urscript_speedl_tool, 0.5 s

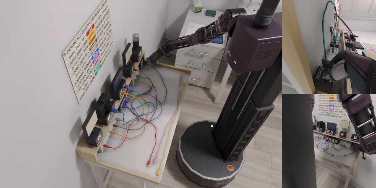R 34 1224 1246, -77 61 18, -29 -9 -95, 2, tips 12 30 104, 13 52 106, 6 36 58, -8 34 52, -16 30 49. Base. Camera 2048, 0 78 62, 100 0 0

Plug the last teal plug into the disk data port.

speedl(in_tool([-0.005, 0.001, 0.005, -0.04, 0.00, 0.02]), a=5)
rq_move(255)
set_thumb([0.006, 0.036, -0.027])
set_index([0.010, -0.037, -0.033])
set_middle([0.000, 0.000, -0.008])
set_ring([0.000, 0.002, -0.004])
set_little([0.000, 0.002, -0.005])
set_base([0.000, 0.000, 0.000])
